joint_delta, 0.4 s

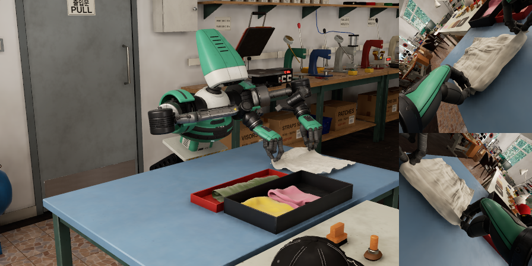R joints 116 53 -88 122 60 -70 58, 566 -99 39, 12 0 -99, 96 27 11, 0, tips 16 43 122, 23 57 124, 6 56 124, -10 43 56, -22 42 51. L joints 129 59 -102 122 66 -59 54, 570 128 42, 12 -2 -99, -94 32 -12, 0, tips 16 -42 122, 23 -57 124, 6 -56 124, -10 -43 56, -22 -42 51. Torso joints 99. Base. Camera 1668 -1438 555, -73 64 -23, 66 75 -1

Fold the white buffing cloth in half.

R510477493446587488460500t500508497i499496499m500496498r500500500l500500500 L510470489447595485452500t500492497i499506498m499503499r501500500l501500501 B500500500
